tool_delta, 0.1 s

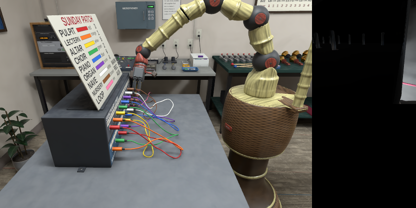R -116 430 948, -16 85 -51, 1 51 86, 12. Base. Camera 494, 0 42 91, 100 1 0

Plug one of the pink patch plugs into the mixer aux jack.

R502500500500501500488 B500500500
